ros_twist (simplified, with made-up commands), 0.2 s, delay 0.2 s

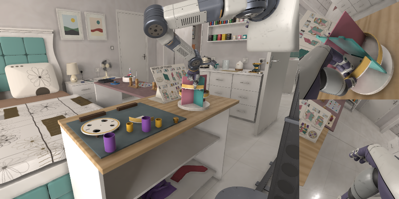R 370 -390 542, 0 0 -100, 100 0 0, 96, tips 15 -12 123, 21 106 124, 4 106 125, -13 107 122, -28 104 102. L 425 97 168, 11 -7 -99, -67 73 -13, 0, tips 15 -38 123, 23 -52 125, 6 -51 125, -10 -42 56, -22 -41 51. Base. Camera -324 876 403, 82 -49 -29, -51 -86 -3

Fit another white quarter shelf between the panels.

right_twist: {linear: {x: 0.000, y: 0.000, z: 0.000}, angular: {x: 0.00, y: 0.00, z: 0.00}}
right_gripper: {position: 0.096}
right_thumb: {thumb_x: 0.000, thumb_y: 0.000, thumb_z: 0.000}
right_index: {index_x: 0.000, index_y: 0.000, index_z: 0.000}
right_middle: {middle_x: 0.000, middle_y: 0.000, middle_z: 0.000}
right_ring: {ring_x: 0.000, ring_y: 0.000, ring_z: 0.000}
right_little: {little_x: 0.000, little_y: 0.000, little_z: 0.000}
left_twist: {linear: {x: 0.021, y: -0.020, z: -0.011}, angular: {x: -0.10, y: -0.09, z: 0.00}}
left_gripper: {position: 0.000}
left_thumb: {thumb_x: 0.000, thumb_y: 0.000, thumb_z: 0.000}
left_index: {index_x: 0.000, index_y: 0.000, index_z: 0.000}
left_middle: {middle_x: 0.000, middle_y: 0.000, middle_z: 0.000}
left_ring: {ring_x: 0.000, ring_y: 0.000, ring_z: 0.000}
left_little: {little_x: 0.000, little_y: 0.000, little_z: 0.000}
cmd_vel: {linear: {x: 0.000, y: 0.000}, angular: {z: 0.00}}
